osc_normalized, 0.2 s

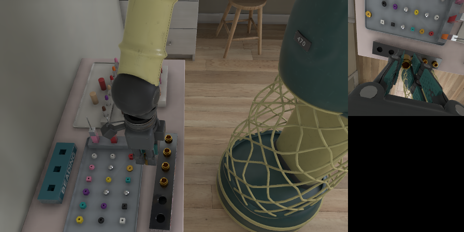R 665 99 195, -1 -1 -100, -44 -90 1, 19. Camera 716 446 796, -20 -57 -79, -94 34 0

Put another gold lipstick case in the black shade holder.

[-0.039, 0.211, -0.190, 0.002, -0.001, 0.009, 1.00]
